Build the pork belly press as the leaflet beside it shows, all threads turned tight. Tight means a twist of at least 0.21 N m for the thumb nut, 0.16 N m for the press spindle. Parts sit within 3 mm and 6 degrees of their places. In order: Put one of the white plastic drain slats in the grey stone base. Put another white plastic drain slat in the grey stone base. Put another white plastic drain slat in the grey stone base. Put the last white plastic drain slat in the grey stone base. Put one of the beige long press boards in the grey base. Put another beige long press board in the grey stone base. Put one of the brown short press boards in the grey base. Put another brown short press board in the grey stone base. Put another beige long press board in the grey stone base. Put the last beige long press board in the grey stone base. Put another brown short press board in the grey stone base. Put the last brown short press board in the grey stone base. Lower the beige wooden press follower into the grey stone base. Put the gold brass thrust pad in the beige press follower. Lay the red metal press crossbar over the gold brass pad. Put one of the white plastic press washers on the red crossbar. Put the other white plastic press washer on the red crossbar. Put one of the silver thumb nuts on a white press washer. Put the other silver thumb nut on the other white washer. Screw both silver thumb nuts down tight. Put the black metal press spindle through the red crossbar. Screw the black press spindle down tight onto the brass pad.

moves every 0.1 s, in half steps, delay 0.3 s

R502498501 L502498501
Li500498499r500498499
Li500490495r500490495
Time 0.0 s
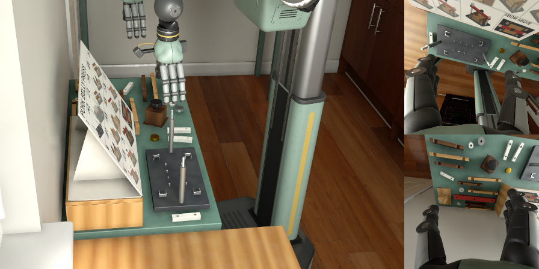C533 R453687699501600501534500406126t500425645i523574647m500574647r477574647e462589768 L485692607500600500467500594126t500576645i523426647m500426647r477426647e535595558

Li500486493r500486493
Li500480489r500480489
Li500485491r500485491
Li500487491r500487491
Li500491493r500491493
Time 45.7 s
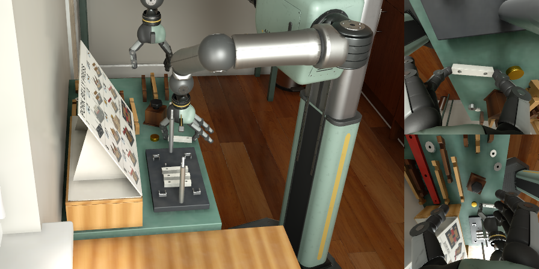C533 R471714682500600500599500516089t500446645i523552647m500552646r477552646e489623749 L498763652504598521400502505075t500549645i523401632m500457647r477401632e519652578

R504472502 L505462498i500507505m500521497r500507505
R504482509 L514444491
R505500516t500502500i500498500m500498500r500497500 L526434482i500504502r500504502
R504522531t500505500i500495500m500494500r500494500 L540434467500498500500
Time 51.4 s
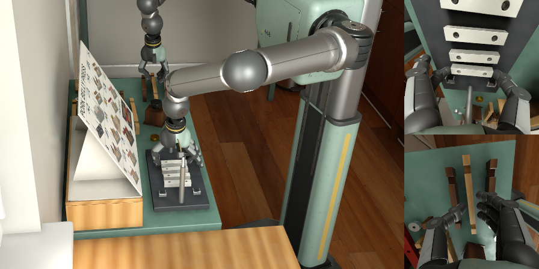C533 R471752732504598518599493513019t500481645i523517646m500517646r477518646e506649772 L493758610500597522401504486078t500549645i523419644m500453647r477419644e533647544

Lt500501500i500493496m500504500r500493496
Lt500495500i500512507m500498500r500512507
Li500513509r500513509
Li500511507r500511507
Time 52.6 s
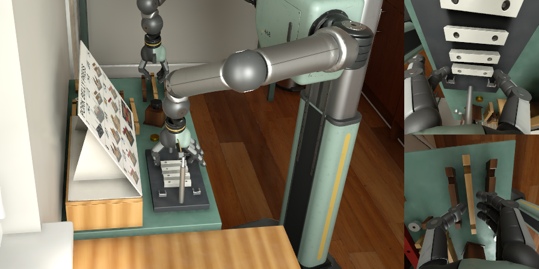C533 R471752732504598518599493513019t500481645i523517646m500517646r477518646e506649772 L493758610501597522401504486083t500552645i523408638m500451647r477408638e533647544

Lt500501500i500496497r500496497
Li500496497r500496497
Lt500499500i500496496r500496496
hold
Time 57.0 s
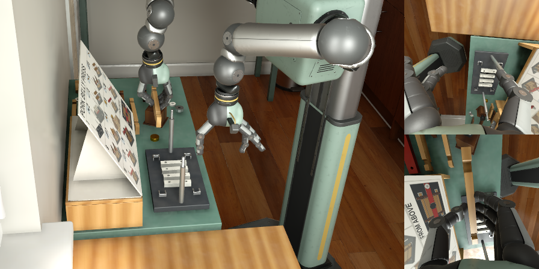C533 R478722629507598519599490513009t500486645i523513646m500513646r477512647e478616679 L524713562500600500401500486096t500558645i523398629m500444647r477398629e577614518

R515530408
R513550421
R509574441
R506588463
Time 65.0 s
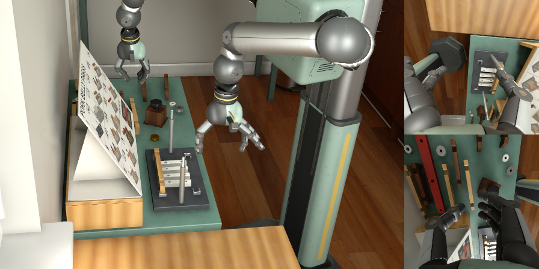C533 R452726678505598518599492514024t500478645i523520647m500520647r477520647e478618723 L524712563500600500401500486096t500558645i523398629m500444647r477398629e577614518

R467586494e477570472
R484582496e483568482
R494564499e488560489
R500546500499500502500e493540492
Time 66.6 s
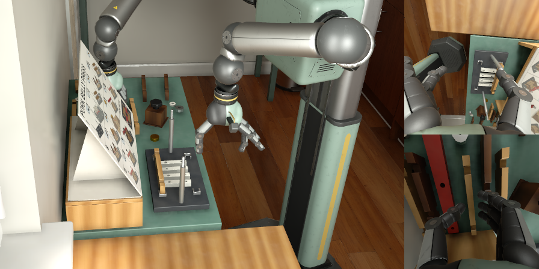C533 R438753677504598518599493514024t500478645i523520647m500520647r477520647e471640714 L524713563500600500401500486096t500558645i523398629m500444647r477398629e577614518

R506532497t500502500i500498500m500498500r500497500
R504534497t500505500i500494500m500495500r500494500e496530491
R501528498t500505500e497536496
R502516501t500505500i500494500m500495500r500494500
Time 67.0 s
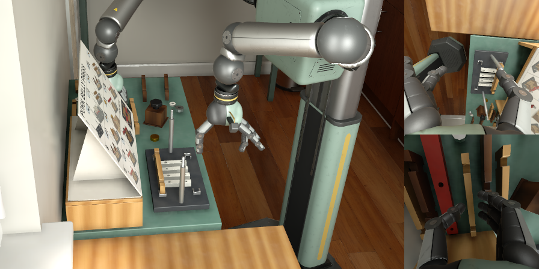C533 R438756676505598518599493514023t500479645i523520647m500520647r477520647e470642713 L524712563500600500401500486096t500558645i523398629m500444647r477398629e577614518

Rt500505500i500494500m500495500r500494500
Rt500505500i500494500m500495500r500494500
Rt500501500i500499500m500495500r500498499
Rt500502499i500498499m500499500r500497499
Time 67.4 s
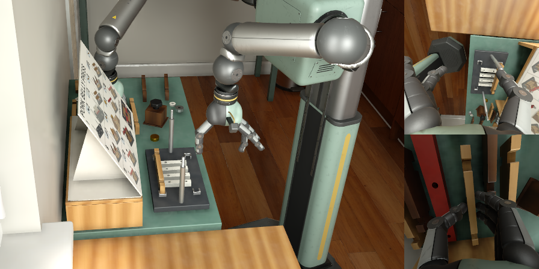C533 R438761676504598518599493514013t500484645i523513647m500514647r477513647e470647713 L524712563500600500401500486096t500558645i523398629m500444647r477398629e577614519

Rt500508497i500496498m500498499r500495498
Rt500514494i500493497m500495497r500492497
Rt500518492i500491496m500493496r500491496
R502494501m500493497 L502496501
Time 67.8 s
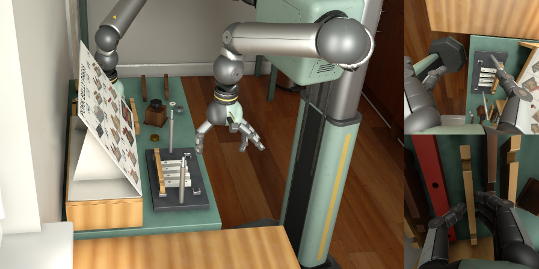C533 R438761676504598518599493514011t500483646i523512647m500512647r477511647e470647713 L524712563500600500401500486096t500558645i523398629m500444647r477398629e577614518

R502478501t500516493 L502484501
R502458501 L503472499
R504434500i500492497 L508476493
R504412500 L513488484
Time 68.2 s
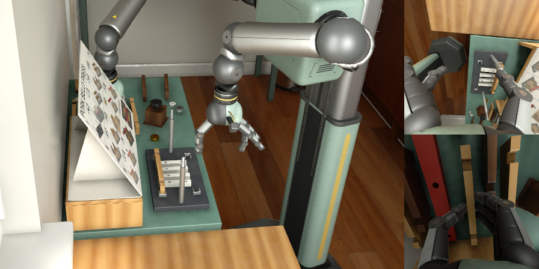C533 R438759676504598518599493514009t500485645i523511647m500511646r477511647e470646714 L524711563500600500401500486096t500558645i523398629m500444647r477398629e577613519

R503396499 L521500466
R503390499e512432504 L527508446
R503388499e516418495 L534508432
R503386499e521414491 L536504429
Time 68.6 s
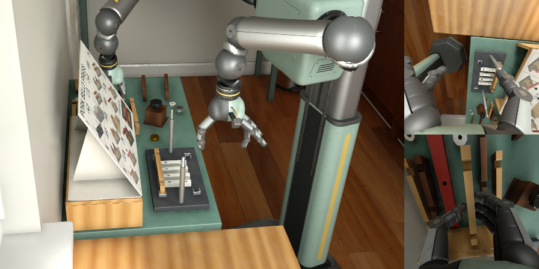C533 R438741676504598518599493514009t500485645i523511647m500511646r477511647e472636718 L526708559500600500401500486096t500558645i523398629m500444647r477398629e583614517

R506388501e523424492 L530500444
R506388501e527424487 L519500465
R509394500e533422481 L509510484
R515404497e535428482 L505518496
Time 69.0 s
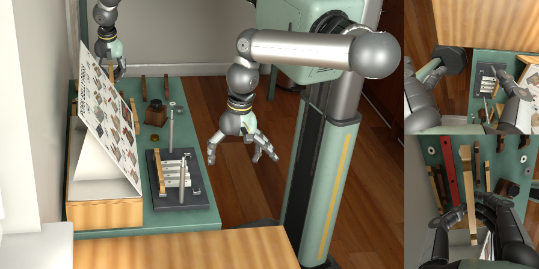C533 R439717676504598518599494514009t500485645i523511647m500511646r477511647e477618719 L533710545500600501401500486096t500558645i523398629m500444647r477398629e596619512

R527428492e531442485 L502512501
R539458487e524460490
R554492479e510482494
R566518470e498500495
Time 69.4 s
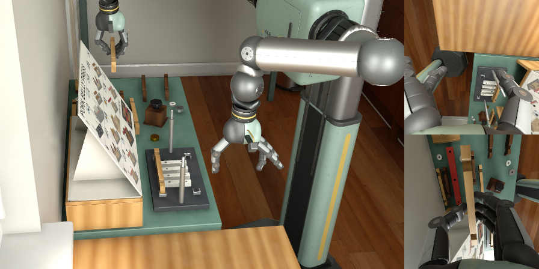C533 R442696675504598518599493514009t500485645i523511647m500511646r477511647e484602717 L533712542500600500401500486096t500558645i523398629m500444647r477398629e597621511

R576532457e490510485
R581534442e487510470
R581530430e484510453
R577528424e487510441
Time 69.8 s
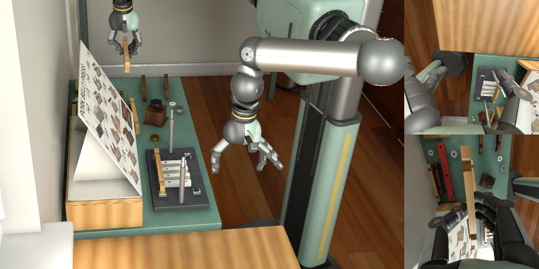C533 R455699668504598518599493514009t500485645i523511647m500511646r477511647e485601716 L533712542500600500401500486096t500558645i523398629m500444647r477398629e597621511

R573524419
R570520417499498497500
R568518416
R566518415
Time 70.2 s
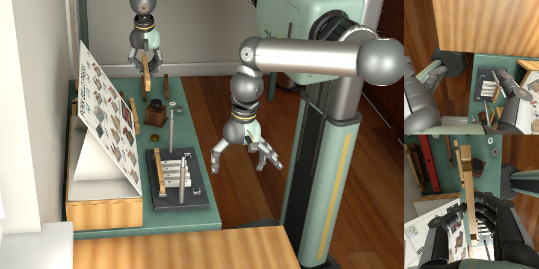C533 R472705651504598518599493514009t500485645i523511647m500511646r477511647e483602704 L533712542500600500401500485096t500558645i523398629m500444647r477398629e597621511

R562516413e506512408
R563516411e513512405
R563516411e517518405
R561516412e522522408
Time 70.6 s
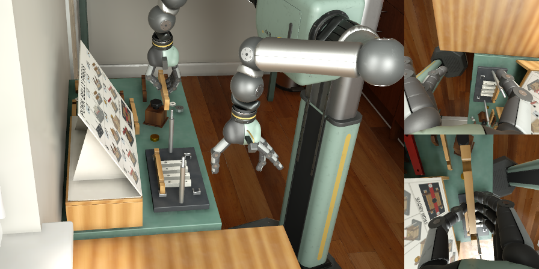C533 R486709631505598519599492515009t500485645i523511647m500511646r477511647e483605686 L533712542500600500401500485096t500558645i523398629m500444647r477398629e597621511

R557524415
R554538420
R547560430
R537580445500500500500
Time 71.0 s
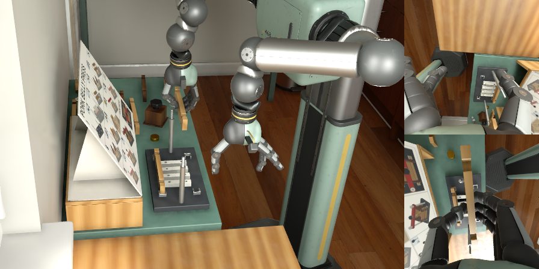C533 R500714611505598519599492515009t500485645i523511647m500511646r477511647e487609665 L534712542500600500401500485096t500558645i523398629m500444647r477398629e597621511

R522596467
R510600485
R504594497
R501580503
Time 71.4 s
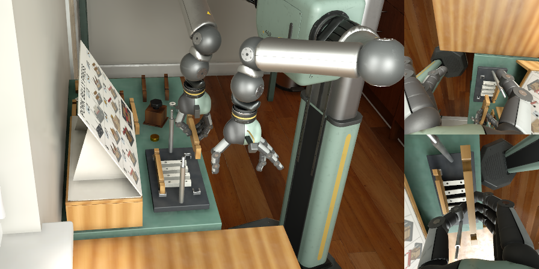C533 R508731598505598520599492515009t500485645i523511647m500511646r477511647e491623649 L534712542500600500401500485096t500558645i523398629m500444647r477398629e597621511

R501560503
R501536503
R503516504
hold
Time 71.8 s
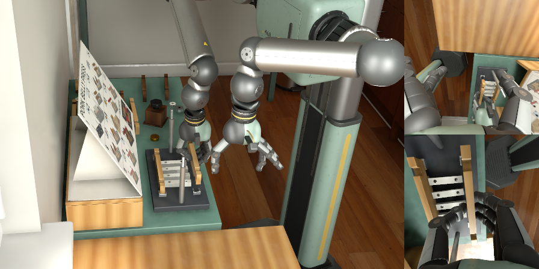C533 R508749598505598519599492515009t500485645i523511647m500511646r477511647e491635644 L533712542500600500401500486096t500558645i523398629m500444647r477398629e597621511

hold
hold
hold
hold
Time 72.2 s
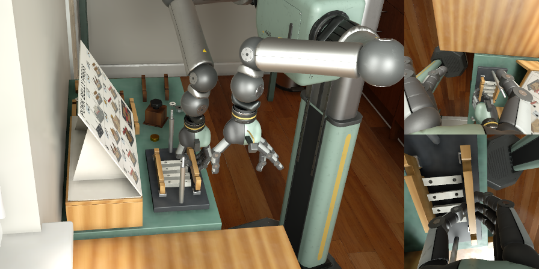C533 R508751598505598519599492515009t500485645i523511647m500511646r477511647e491637644 L534712542500600500401500485096t500558645i523398629m500444647r477398629e597621511

hold
R500498504
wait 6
R499500502
R498502504498500499500
hold
R497500505
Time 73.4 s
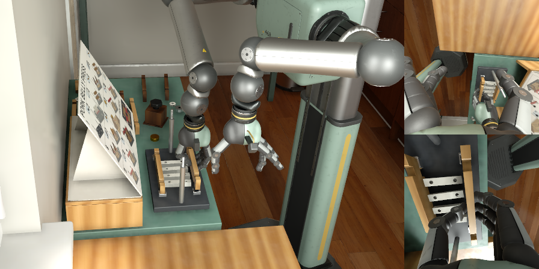C533 R508751598505598519599492515009t500485645i523511647m500511646r477511647e491637644 L534712542500600500401500486096t500558645i523398629m500444647r477398629e597621511

R498502504
R501504503
R503506504
R501506503
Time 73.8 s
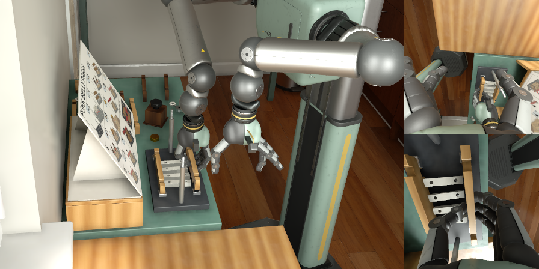C533 R507752598505598518599492515009t500485645i523511647m500511646r477511647e490637645 L533712542500600500401500485096t500558645i523398629m500444647r477398629e597621511

R501506503
R501508503t500517493r500492498e498516499
R501508503e494522503
R501508503e494522503
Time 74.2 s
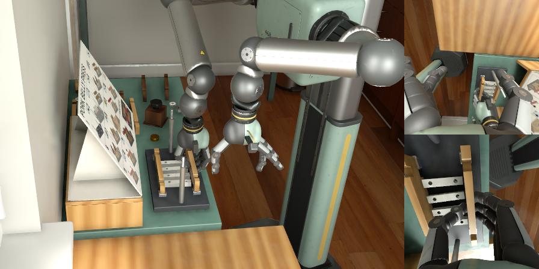C533 R508754598505598518599492515009t500485645i523511647m500511646r477511647e490638645 L534712542500600500401500485096t500558645i523398629m500444647r477398629e597621511

R501498503e506498494
Re509486491
hold
hold
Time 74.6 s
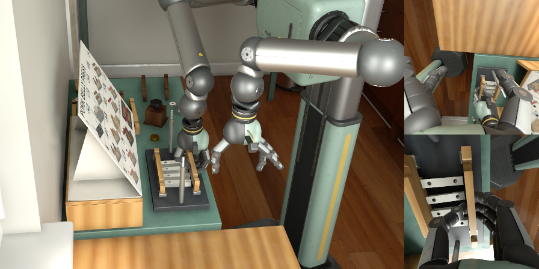C533 R507755598505598518599492515009t500486645i523512647m500512646r477512648e490640645 L534712542500600500401500486096t500558645i523398629m500444647r477398629e597621511

hold
Rt500515493i500491497r500490496
hold
R501500503
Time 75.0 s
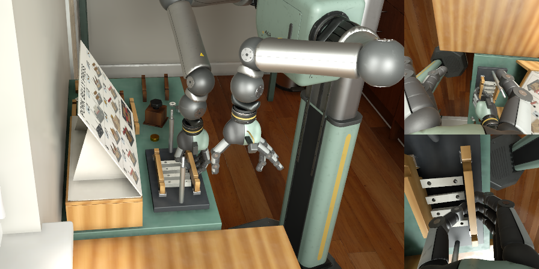C533 R508755598505598518599492515009t500486645i523512647m500512646r477512648e490639645 L533712542500600500401500485096t500558645i523398629m500444647r477398629e597621511

hold
R502500505
R502500505
R502502505
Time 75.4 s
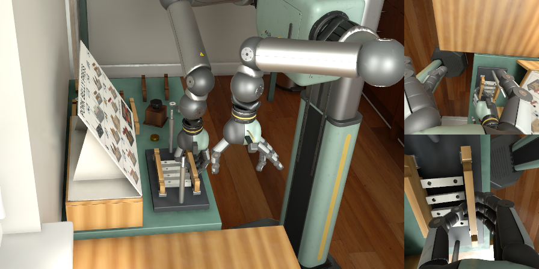C533 R507755598505598518599492515009t500485645i523512647m500512646r477512648e490640645 L533712542500600500401500486096t500558645i523398629m500444647r477398629e597621511

R499502506
R499502506
R500502509
hold
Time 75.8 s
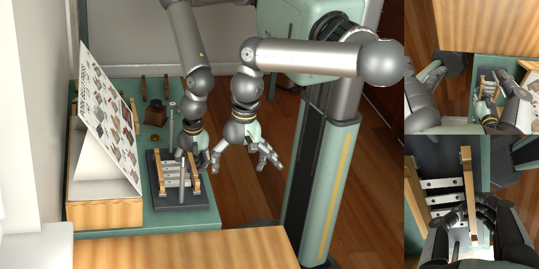C533 R508755599505598518599492515009t500486645i523512647m500512646r477512648e490640645 L534712542500600500401500485096t500558645i523398629m500444647r477398629e597621511

hold
hold
R500500509503500499500
R499504506506500501500e506514489
R500506504506500501500e510516485
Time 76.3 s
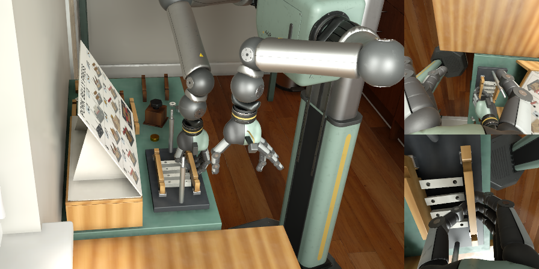C533 R508756599505598518599492515009t500486645i523512647m500512646r477512648e490640645 L534712542500600500401500485096t500558645i523398629m500444647r477398629e597621511

Re507508490
hold
hold
R501498503
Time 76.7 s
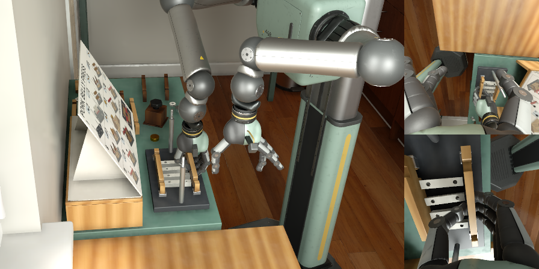C533 R507756598505598521599492515009t500486645i523512647m500512646r477512648e491641643 L534712542500600500401500486096t500558645i523398629m500444647r477398629e597620511

hold
hold
hold
R501498503
hold
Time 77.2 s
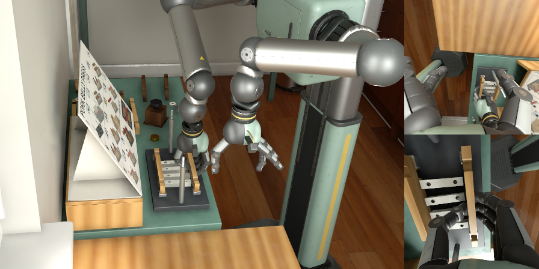C533 R507756598505598521599492515009t500486645i523512647m500512646r477512648e491641643 L533712542500600500401500486096t500558645i523398629m500444647r477398629e597620511

hold
Ri500490496r500489495
Rt500510496i500493497m500495498r500492497
Rt500503499i500498499m500498499r500498499
Rt500499500i500501500m500501500r500501500
hold
Ri500501500m500501500r500501500
Rt500499500i500501500m500501500r500501500
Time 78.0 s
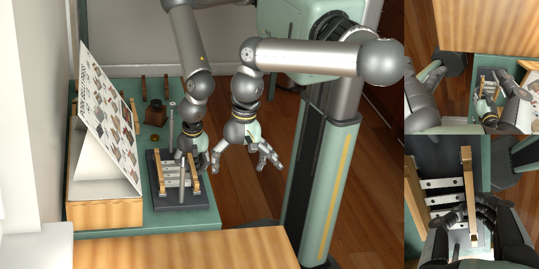C533 R507756598505598521599492515012t500484645i523513647m500513646r477513648e491641643 L534712542500600500401500485096t500558645i523398629m500444647r477398629e597620511

Rt500497500i500504500m500504500r500504500
Rt500493499i500507499m500506500r500508499
Rt500494500r500507499
Rt500497500i500504500r500504499
Ri500501500
hold
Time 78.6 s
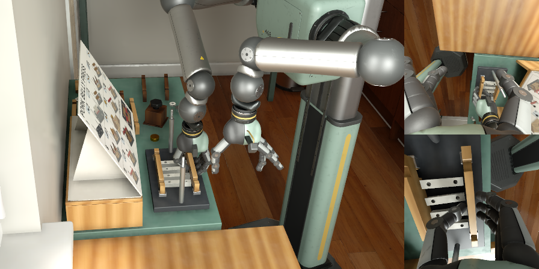C533 R507756598505598521599492515022t500479645i523519647m500518646r477519647e491641643 L533712542500600500401500486096t500558645i523398629m500444647r477398629e597620511

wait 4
R501494503
R502480505
R502460508
R502436513
R501418519
